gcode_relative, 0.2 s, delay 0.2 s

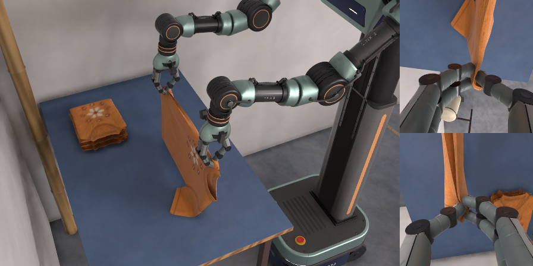R 655 -180 263, 12 1 -99, 99 3 12, 0, tips 0 -10 144, 12 2 146, -12 3 146. L 652 202 273, 16 0 -99, -99 -4 -16, 0, tips 0 20 143, 12 4 144, -12 3 144. Base. Camera 1013 1002 1201, -28 -67 -68, -92 38 0

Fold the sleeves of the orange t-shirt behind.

T1 G91 G1 X0.5 Y-2.8 Z0.5 A0.0 B0.0 C-0.5 S0.0
T2 G91 G1 X4.6 Y-2.9 Z0.5 A-0.1 B0.4 C-0.6 S0.0
M100 (base) -3.1 -4.3 0.6
